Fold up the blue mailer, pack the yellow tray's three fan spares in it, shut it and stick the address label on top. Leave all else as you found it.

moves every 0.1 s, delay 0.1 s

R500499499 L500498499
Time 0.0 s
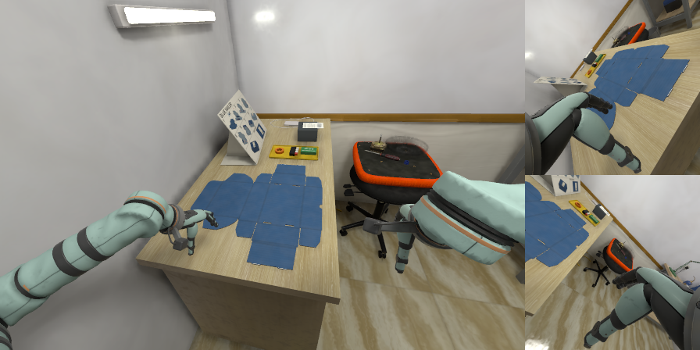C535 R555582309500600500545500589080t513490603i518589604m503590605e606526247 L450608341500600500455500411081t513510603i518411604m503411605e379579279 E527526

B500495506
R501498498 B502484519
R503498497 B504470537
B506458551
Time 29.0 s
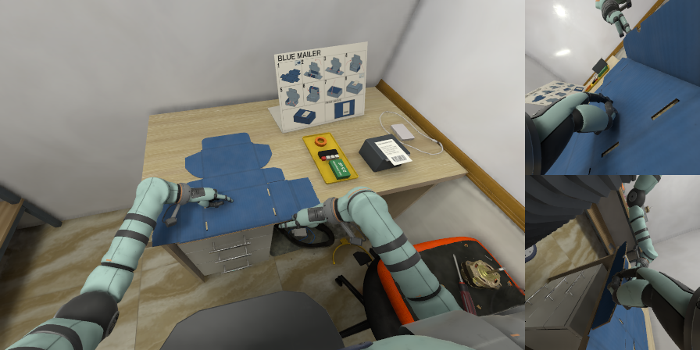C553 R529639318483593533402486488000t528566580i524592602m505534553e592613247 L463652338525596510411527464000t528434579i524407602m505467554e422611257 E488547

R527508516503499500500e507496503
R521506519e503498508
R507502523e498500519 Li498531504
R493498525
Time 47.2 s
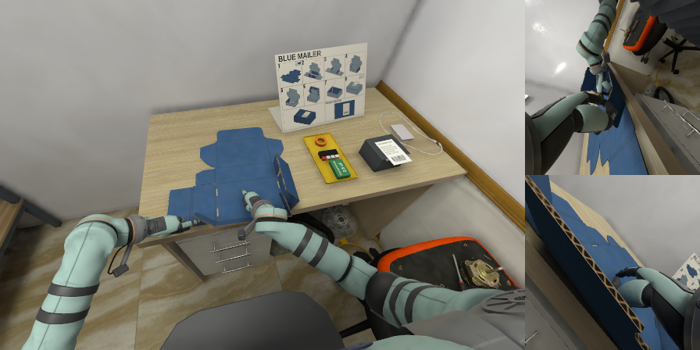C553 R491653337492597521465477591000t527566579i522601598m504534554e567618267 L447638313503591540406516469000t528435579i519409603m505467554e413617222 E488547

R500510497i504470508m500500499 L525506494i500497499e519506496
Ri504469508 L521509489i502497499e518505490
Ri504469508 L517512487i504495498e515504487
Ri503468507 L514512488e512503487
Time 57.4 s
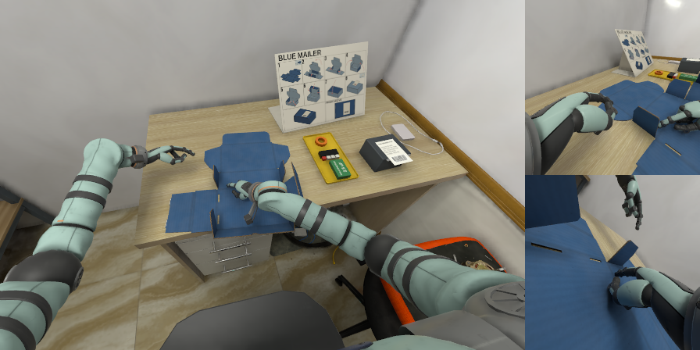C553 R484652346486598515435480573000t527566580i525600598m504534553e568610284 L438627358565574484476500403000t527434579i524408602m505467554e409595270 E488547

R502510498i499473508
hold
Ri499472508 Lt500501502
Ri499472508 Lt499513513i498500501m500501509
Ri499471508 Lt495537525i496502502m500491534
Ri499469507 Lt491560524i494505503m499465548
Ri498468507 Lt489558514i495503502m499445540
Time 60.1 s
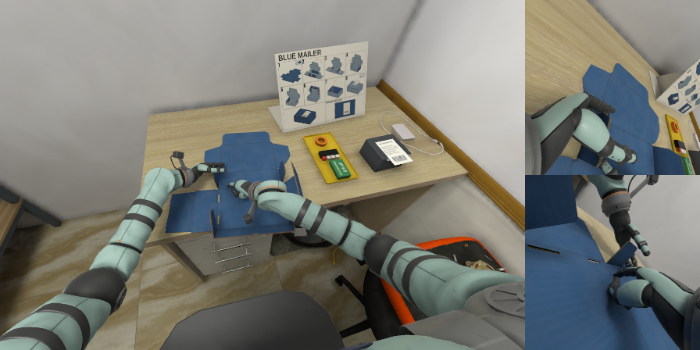C553 R483652346486598515435479573000t527566580i525598599m504534553e568610284 L467636364597514520524438425069t513502604i517421607m504420605e424606264 E488547

L502488488504499499500t500498500i500495499m500501500
L501487487506499499500t500505499i500498498m500499500
Ri495466505 L501486485507498499500i500499498
Ri495466505 L502487483508498499500i500502499
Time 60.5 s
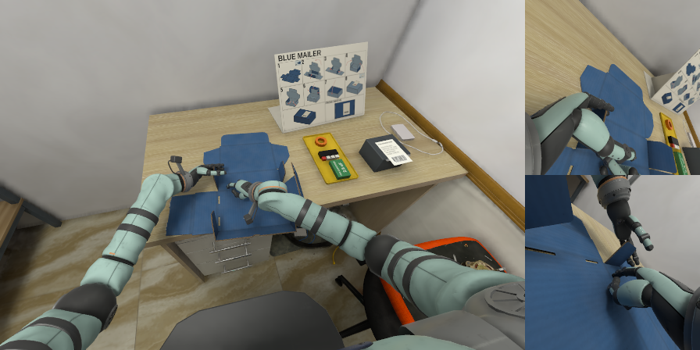C553 R483652346485598515435479573000t527566580i528594600m504534553e568610284 L468631359597512522525444421071t513500605i518418606m505415605e421610256 E488547

L502490481508498499500m498507501
Ri494467504 L502492480508498499500m497509501
Ri493467504 L503495479508498498500m495511501
L503499478507499498500m494514501
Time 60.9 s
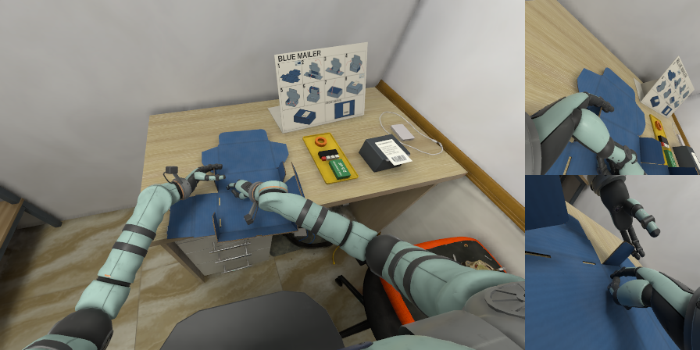C553 R483651346484597516435478573000t527566580i529591601m504534553e568610284 L468626352596507526527456414075t513502604i518419605m508411604e422615246 E488547

Ri492468504 L502502477506501499500m493516502
L501504477506503500500m492518502
Ri492469504 L501507479503504500500m491519502
Ri492469504 L500510481500505499500m490520502
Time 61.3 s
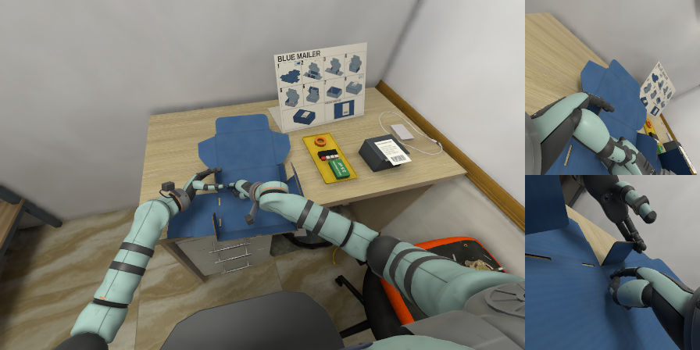C552 R483650346483597517435476572000t527566580i528592602m504534553e569610285 L469625344597504524524469408073t513502604i518420605m510412604e421617240 E488547

L499512483497505499500m490520501
Ri491470504 L499515485495505499500m489518501
Ri489476502 L498514491495504498500
L498512499m491499500
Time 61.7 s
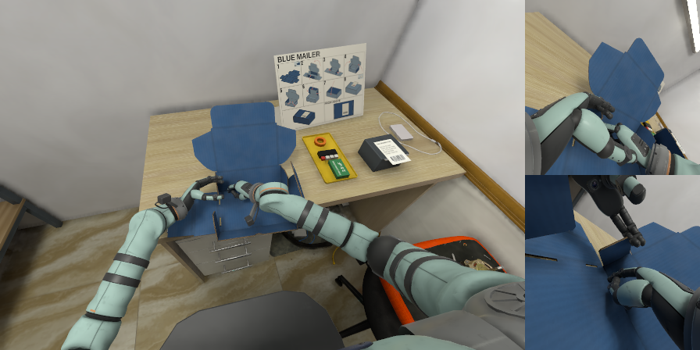C552 R482650346483597516434476571000t527566580i528581604m504534553e568610287 L470626338599504517517471406061t513502604i518420605m506436605e419618237 E488547

Ri490480502 Lm492493500
Ri490482502 Lm492485500
Ri490483502 Lm492480500
Ri490484502 Lm492475500
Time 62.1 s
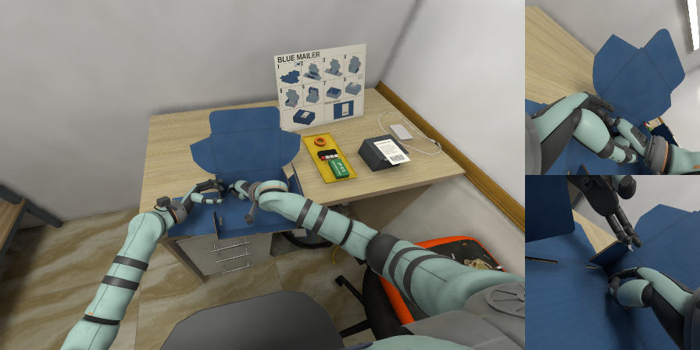C552 R482650347483597516434477571000t527566580i527581605m504534553e568610288 L470626337599503516516470406059t513502604i518419605m503442604e419618237 E488547

Ri490486502 Lm491472499
Ri489487502 Lm491470498
Ri489489501 Lm490470497
Ri489490501 Lm489470496
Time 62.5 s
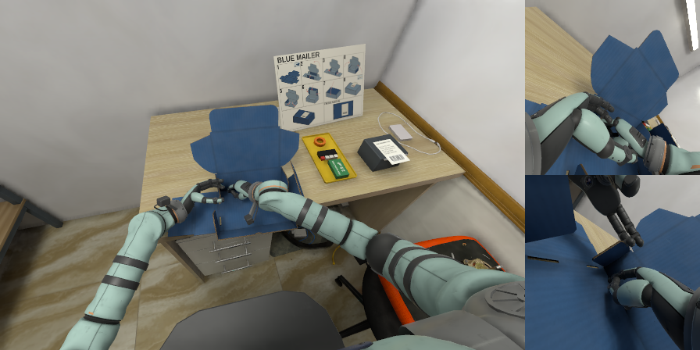C552 R482650347483597516433477571000t527566580i526582605m504534553e568610289 L470625337599503516516471406064t513502604i518419605m505431605e419618238 E488547

Ri488491501 Lm488472494
Ri488491501 Lm487474494
Ri488492501
Ri488493501 Lm484482494
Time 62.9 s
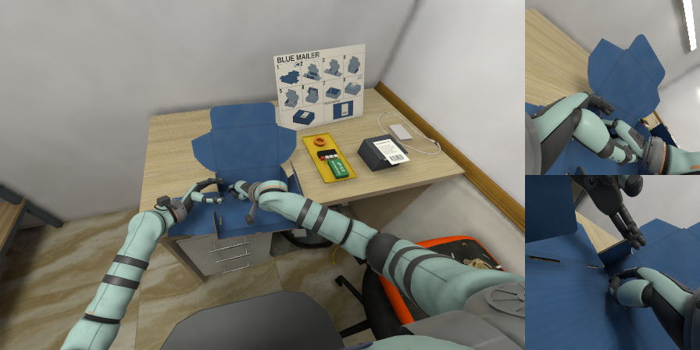C552 R482650347483597516433477571000t527566580i526583605m504534553e568610289 L470625338599503516516473405073t513502604i518419605m509414605e419618238 E488547

Ri487494501 Lm482488495
Ri487495501 Lm480492496
Ri487495501 Lm479496497
Ri487495501 Lm478498498
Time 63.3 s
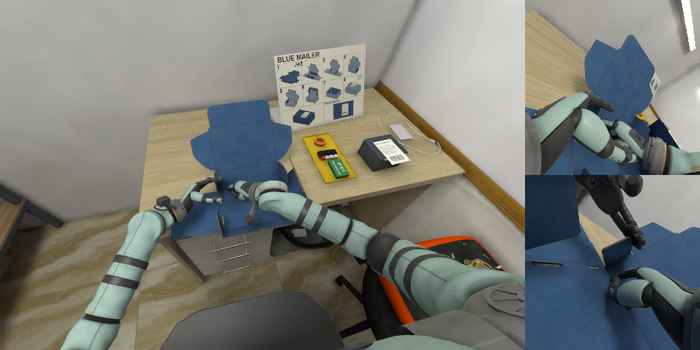C552 R482651346484597515433478571000t527566580i523587604m504534553e568610288 L470625338599504516516474405076t513502604i518419605m512408603e419618238 E488547

Ri488495501 Lm477500499
Ri489495501 Lm477502499
Ri490495501 Lm476503499
Ri490495501 Lm477503499
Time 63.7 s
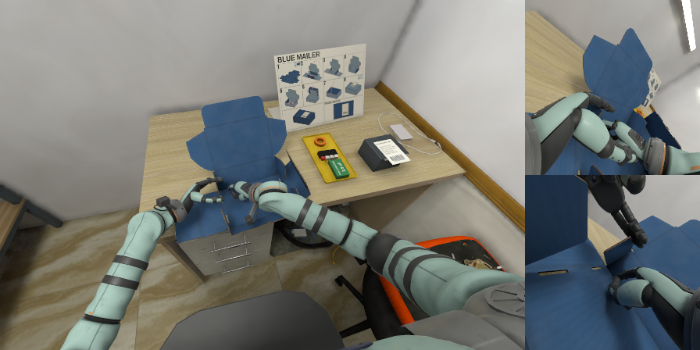C552 R483651346485598516433478571000t527566580i521591603m504534553e568610288 L470625337599504516516473405072t513502604i518421605m511413604e419618237 E488547

Ri490495501 Lm478502499
Ri490495501 Lm479500499
Ri491494501
Lm482492497
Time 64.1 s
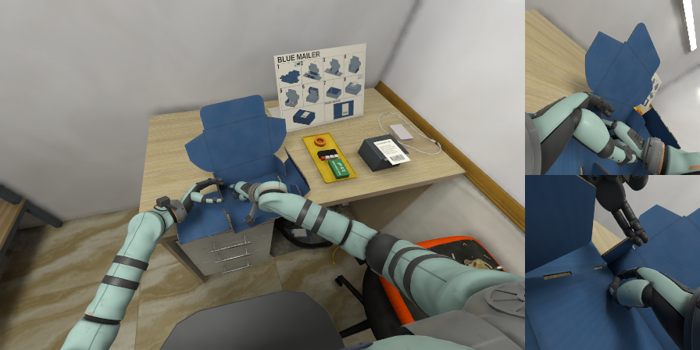C552 R483652346486598516433479571000t527566580i520596601m504534553e568610288 L470625337599503516516473405067t513502604i518420605m505426606e419618237 E488547

Ri493490503 Lm483488496
Ri495489504 Lm483483496
Ri498487505 Lm485479496
Ri500483506 Lm488476496
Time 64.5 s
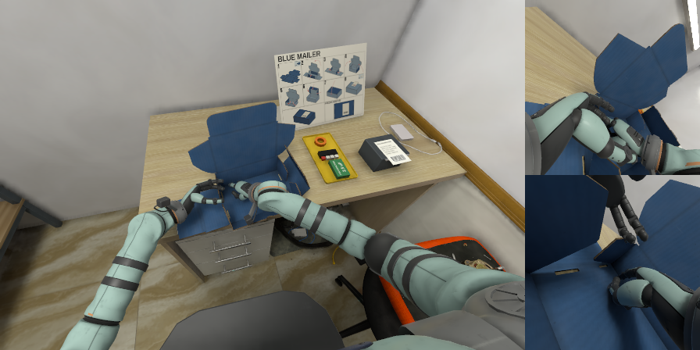C552 R483653346487598515434480572000t527566580i515602597m504534553e567609287 L470626336599503516516470406063t513502604i518419605m496433605e419618235 E488547

Ri501483507 Lm490473495
Ri501482507 Lm491471494
Ri502478508 Lm493469494
Ri502477508 Lm494468493
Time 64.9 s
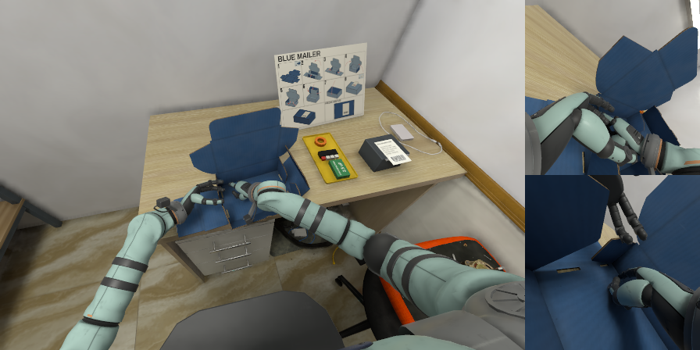C552 R483653347488598515434481573000t527566580i516603596m504534553e567610287 L470626336599503516516469406065t513502604i518419605m496430605e419618235 E488547

Ri503476509 Lm494467492
Ri503475509 Lm494468491
Ri503474509 Lm493469491
Ri503473509 Lm494471491
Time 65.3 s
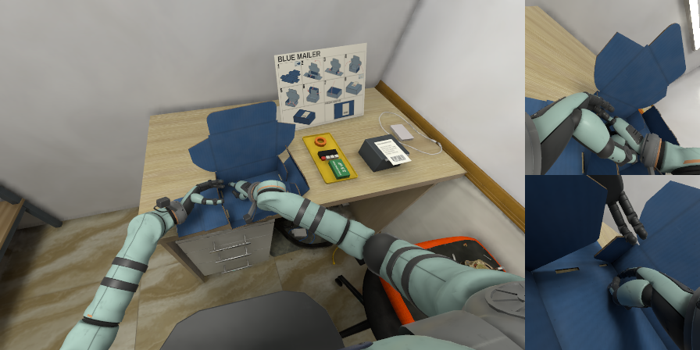C552 R483653347488598515435481573000t527566580i518602597m504534553e567610287 L470626336599503516516470406070t513502604i518419605m502420605e419618235 E488547

Ri503471509
Ri503471509
Ri503470508 Lm489483493
Ri503469508 Lm487487494
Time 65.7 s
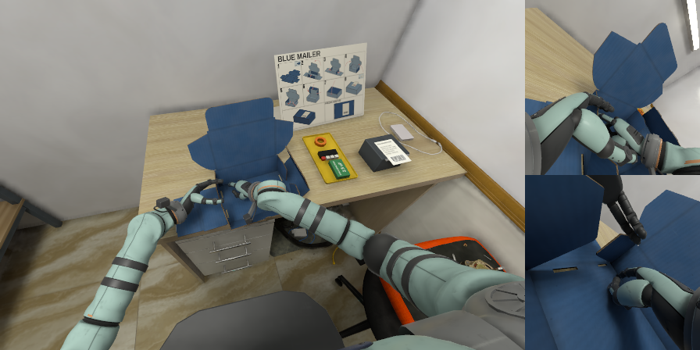C552 R483652347488598515435481574000t527566580i520601598m504534553e567610286 L470626336599503516516471406076t513502604i518419605m510409603e419618235 E488547

Ri503468508 Lm485490496
Ri503468508 Lm484492497
Ri503466508 Lm484494498
Ri503465507 Lm483495498
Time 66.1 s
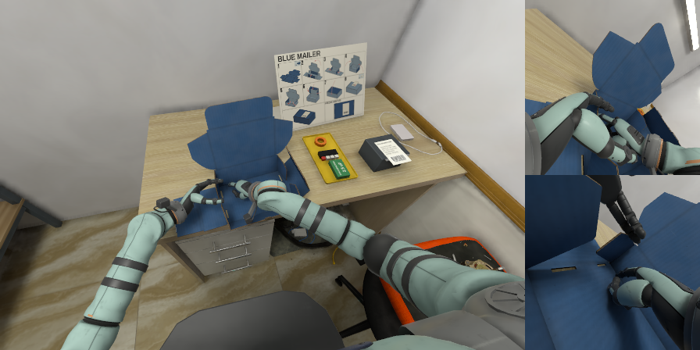C552 R484652347487598515435480574000t527566580i521600598m504534553e567610286 L470626336599504516516472405075t513502604i518419605m510410603e419618235 E488547

Ri502464507 Lm483496498
Ri502464507 Lm483495498
Ri502464507 Lm484494498
Lm484492497
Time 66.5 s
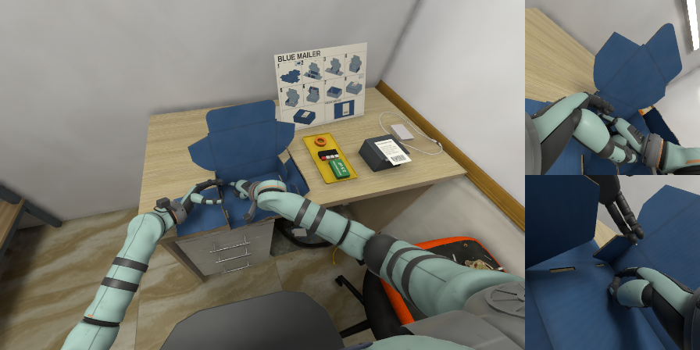C552 R484652347487598515436480574000t527566580i523599599m504534553e567610286 L470626336599503516516471406070t513502604i518419605m504420605e419618234 E488547

Ri503464507
Ri502463506 Lm487486496
Ri502463506 Lm487484496
R500512497 Lm488481496
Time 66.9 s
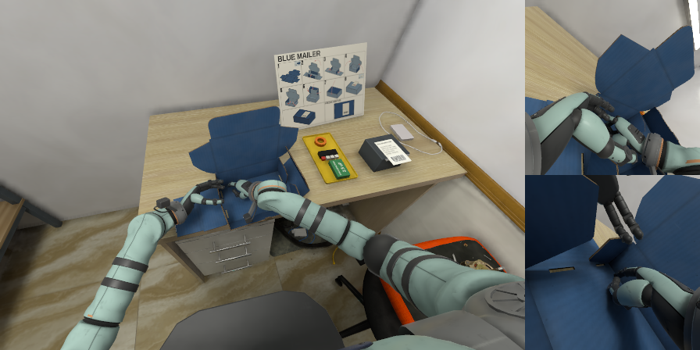C552 R484652347487598515436480574000t527566580i524598599m504534553e567610286 L470626335599503516516470406067t513502604i518419605m500426606e419618235 E488547

Lm489480495
Lm490478495
L497507505m491477495
R500513496 L497505505m492475494
R500514495 L498505504497498500500m493475494
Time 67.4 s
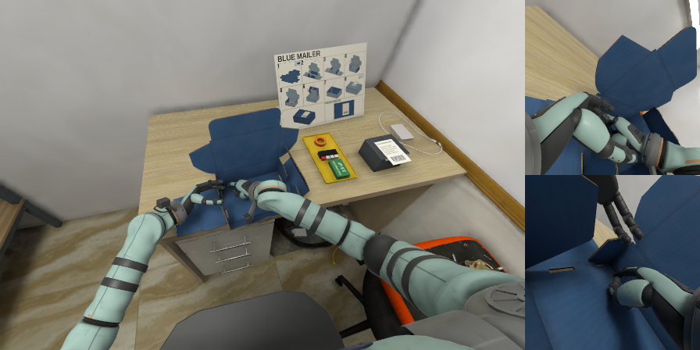C552 R483652347487598515436480574000t527566580i525597599m504534553e567610286 L470626336599503516516470406067t513502604i518419605m499425606e419618235 E488547

R499514492496499495500 L500505503497495500500m493475493
R499514489 L501506502497494499500m493477493
R500514487496499495500 L502507501498493499500m494479494
R500514487496499495500 L502507500498493499500m495481494
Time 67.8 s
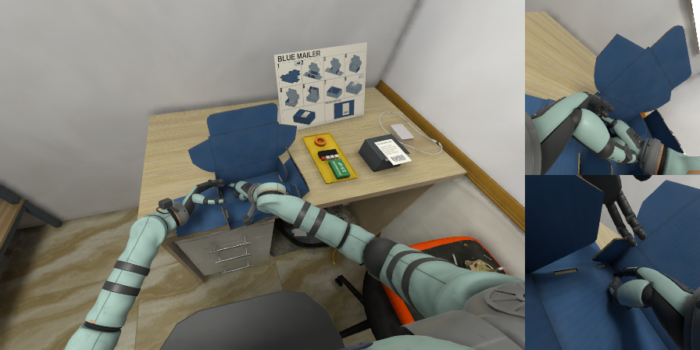C552 R483652345486598516438479575000t527566580i525598599m504534553e567612283 L471626335597504523523470408072t513502604i518419605m502416605e422619231 E488547

R499513487496499495500 L502507499497493499500m495483495
R499513486496499495500 L501506499497495499500m494487496e505502492
R499513486495500495500 L500506498497497499500m493490497e498500494
R500512489 L499507498m492494498e496500496
